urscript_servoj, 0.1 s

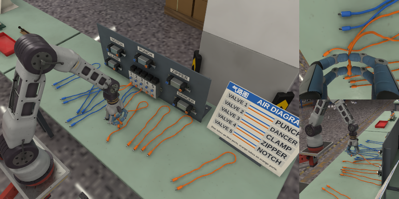R joints 10 26 122 -10 33 6, 727 -101 80, -2 -10 -100, 99 -13 -1, 0, tips 18 -8 130, 18 8 130, -18 12 132, -18 -11 131. Torso joints 402. Base. Camera 278 -740 1089, 50 45 -74, 65 -76 -2
servoj([0.1698, 0.4469, 2.1323, -0.1813, 0.5744, 0.1097])
rq_move(255)
set_thumb([0.018, -0.008, 0.130])
set_index([0.018, 0.008, 0.130])
set_middle([-0.018, 0.012, 0.132])
set_ring([-0.018, -0.011, 0.131])
set_torso([0.402])
set_base([0.000, 0.000, 0.0000])

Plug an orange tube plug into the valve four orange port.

servoj([0.1389, 0.4715, 2.0548, -0.1727, 0.5826, -0.3089])
set_thumb([0.018, 0.007, 0.120])
set_index([0.018, -0.014, 0.114])
set_middle([-0.018, -0.014, 0.112])
set_ring([-0.018, 0.014, 0.113])
